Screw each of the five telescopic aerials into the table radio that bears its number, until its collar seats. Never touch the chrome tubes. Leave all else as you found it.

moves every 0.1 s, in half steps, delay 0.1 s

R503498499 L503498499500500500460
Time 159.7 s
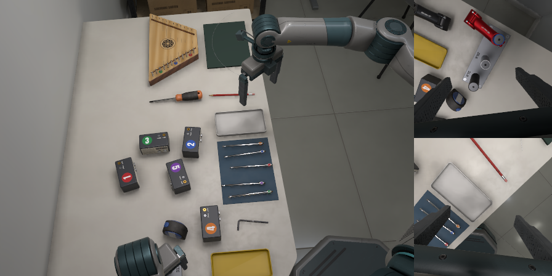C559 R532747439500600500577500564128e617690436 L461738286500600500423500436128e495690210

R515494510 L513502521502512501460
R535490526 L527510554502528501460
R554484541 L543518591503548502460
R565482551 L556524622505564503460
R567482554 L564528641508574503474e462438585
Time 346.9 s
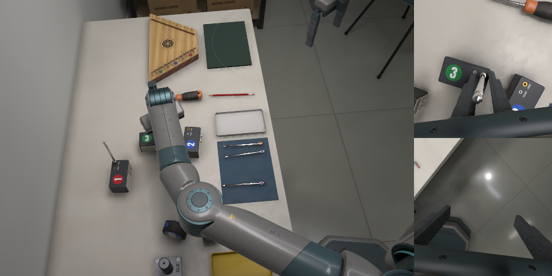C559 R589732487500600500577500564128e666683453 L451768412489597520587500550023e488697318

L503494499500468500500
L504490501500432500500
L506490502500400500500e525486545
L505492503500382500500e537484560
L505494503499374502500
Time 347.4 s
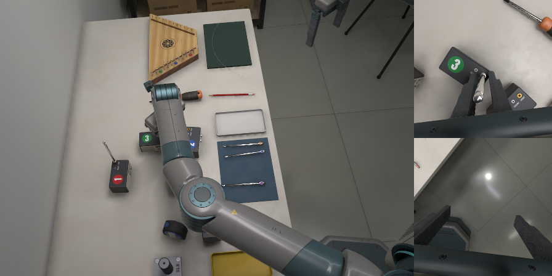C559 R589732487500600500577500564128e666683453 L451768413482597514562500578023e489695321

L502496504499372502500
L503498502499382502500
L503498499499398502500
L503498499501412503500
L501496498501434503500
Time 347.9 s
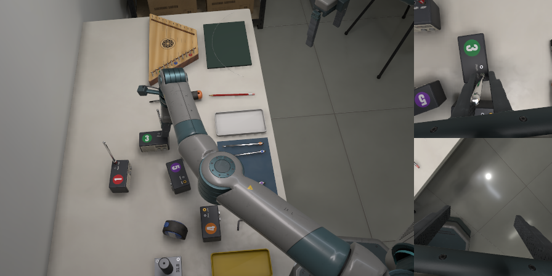C559 R590732487500600500577500564128e666683453 L451767414478597495479500598023e502695339

L502498497500460500500
L503498495500482500500
L504500493500494500477
hold
hold
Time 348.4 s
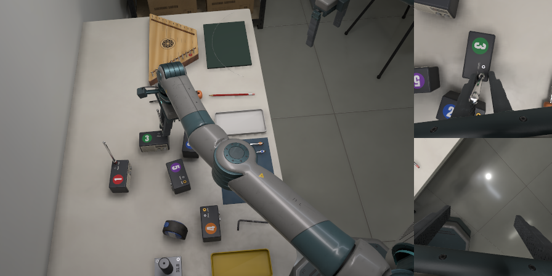C559 R590732487500600500577500564128e666683453 L451767415479597491462500592010e508697346

hold
L503498495
L503500495500518500500
L503504492500544500500
L504506491500574500500e436492426
L502508489500602500500e429494412
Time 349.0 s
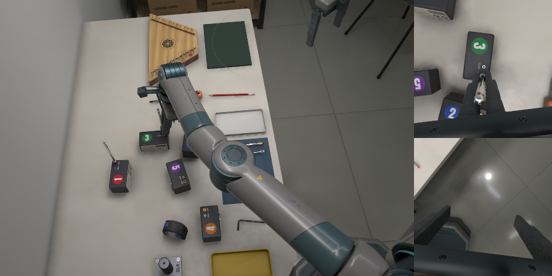C559 R590732487500600500577500564128e666683453 L451767415478597493470500595009e505696343

Re494500498 L502508489501624498500e435496411
L502506489499636497500e445506417
L499506490498636499500e458510429
Re491506499 L499506490498632499500e470516448
L499506490498616499500e482516469
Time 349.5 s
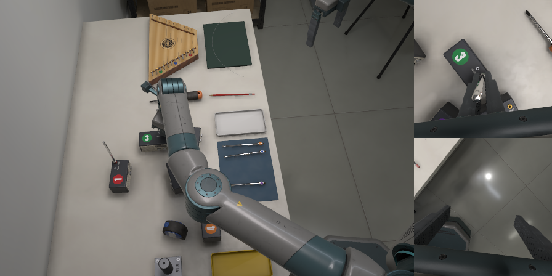C559 R590732487500600500577500564128e666682453 L451767413481597514557500582010e490695321

L500506493498580499500e495516489
hold
hold
hold
hold
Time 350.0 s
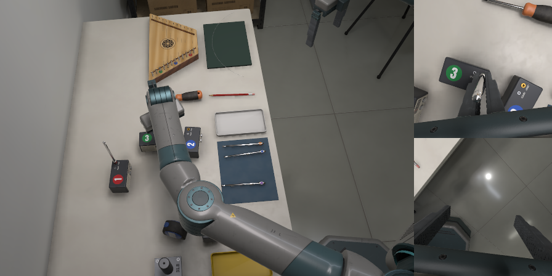C559 R590732487500600500577500564128e666683453 L451767413488597521586500550010e488696319

L502506494498500499513
hold
hold
L504494498500472500500
L506490499500434500500
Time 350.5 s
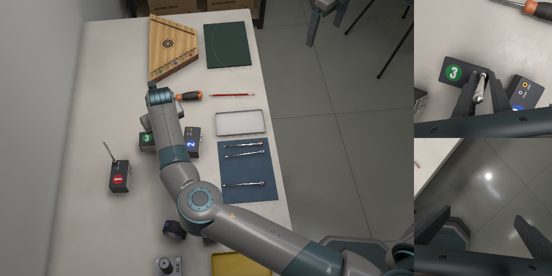C559 R589732487500600500577500564128e666683453 L451768413489597520587500550023e488696319

L506490502500402500500
L505492503499384502500
Re491502499 L502494504499376502500e547494577
L502496504499372502500
L502496501499382502500
